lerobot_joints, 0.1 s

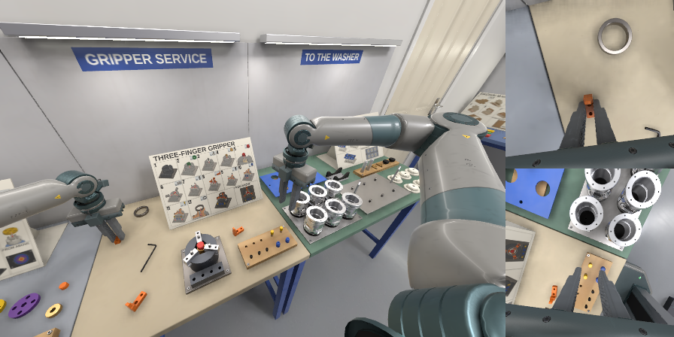R joints 108 63 -101 129 -81 89 -39, 462 -314 162, 0 0 -100, -97 -24 0, 34. L joints 89 38 -102 83 -89 77 -139, 688 271 15, 0 0 -100, -6 -100 0, 15. Torso joints 664. Base. Camera 136 -37 588, 75 -34 -57, -41 -91 0
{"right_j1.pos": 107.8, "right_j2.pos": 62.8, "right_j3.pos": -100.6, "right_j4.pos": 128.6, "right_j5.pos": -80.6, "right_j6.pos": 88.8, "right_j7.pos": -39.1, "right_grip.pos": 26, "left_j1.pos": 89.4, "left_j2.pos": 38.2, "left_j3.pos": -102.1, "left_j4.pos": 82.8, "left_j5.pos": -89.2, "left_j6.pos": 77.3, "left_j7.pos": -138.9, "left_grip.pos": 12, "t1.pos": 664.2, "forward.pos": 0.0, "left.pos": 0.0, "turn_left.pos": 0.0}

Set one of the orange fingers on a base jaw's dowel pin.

{"right_j1.pos": 107.8, "right_j2.pos": 62.9, "right_j3.pos": -100.6, "right_j4.pos": 128.7, "right_j5.pos": -80.6, "right_j6.pos": 88.8, "right_j7.pos": -39.1, "right_grip.pos": 26, "left_j1.pos": 91.2, "left_j2.pos": 38.6, "left_j3.pos": -101.6, "left_j4.pos": 85.1, "left_j5.pos": -88.4, "left_j6.pos": 79.1, "left_j7.pos": -139.8, "left_grip.pos": 0, "t1.pos": 664.3, "forward.pos": 0.0, "left.pos": 0.0, "turn_left.pos": 0.0}
